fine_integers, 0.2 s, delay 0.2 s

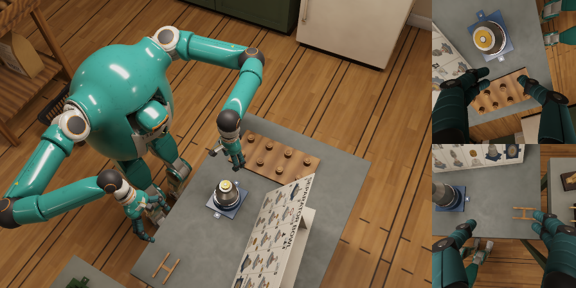R 432 -269 199, 47 13 -87, 26 -97 0, 97, tips 0 -57 146, 12 57 146, -12 57 146. L 464 69 183, 0 1 -100, -96 29 0, 49, tips 0 33 145, 12 -33 147, -12 -32 147. Base. Camera 950 -455 1397, -40 37 -84, 76 65 -7
43201,-26925,19927,-29513,-3814,-7649,9716,0,-5747,14597,1152,5673,14643,-1151,5684,14637,46387,6868,18294,-18736,25182,119,4893,0,3341,14521,1152,-3291,14698,-1151,-3233,14684,0,0,0

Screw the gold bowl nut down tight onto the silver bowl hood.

43197,-26956,19941,-29522,-3811,-7653,9708,0,-5770,14593,1151,5725,14711,-1151,5704,14710,44368,12457,20530,-18747,25189,124,4937,0,3377,14516,1151,-3379,14690,-1151,-3282,14676,1,-2,-1
